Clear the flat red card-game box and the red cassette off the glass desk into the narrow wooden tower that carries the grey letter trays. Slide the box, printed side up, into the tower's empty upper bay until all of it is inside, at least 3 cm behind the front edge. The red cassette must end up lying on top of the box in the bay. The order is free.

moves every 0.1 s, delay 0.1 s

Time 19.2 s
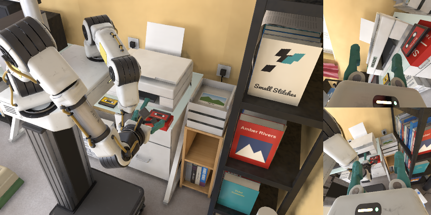C540 R492639404538520590591508460072e433562373 L486695486538500592500600500072e470617436

hold
hold
hold
L501500502
Le496500498
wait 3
R499501501 L499501501
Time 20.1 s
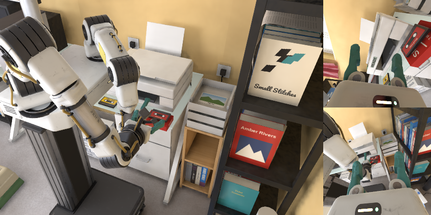C540 R492639404538520590591508460072e433562373 L486695486538500592500600500072e469617436

R499506501e501507500 L499506501e501507500
R500513501e500514500 L499513501e501514500
R500519502e500520500 L500520501e500521500
R499524501e502524498 L500525501e500526501
R499526501e503525497 L500527501e500528501
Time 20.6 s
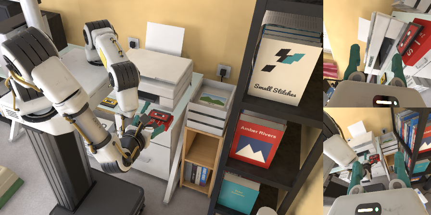C540 R492645404538520590591508460072e433567373 L486702486538500592500600500072e469622436

R500522501e501523499 L499522501e500524501
R500521502e500522500 L499521501e500522500
R499521502e500522500 L499521501e500522500
R499521501e500522500 L500521501e500522500
R499520501e500522500 L500520501e500521500
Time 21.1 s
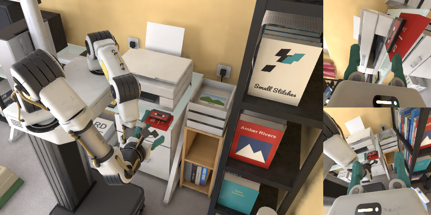C540 R492658404538520590591508460072e434579372 L486714486538500592500600500072e469635436

R499520501e500522500 L500521501e500522500
R499520501e500521500 L499521501e500522500
R500521501e500522500 L499521501e500522500
R500520502e500522501 L499520501e501521500
R499517502e499520502 L500517501e501518500
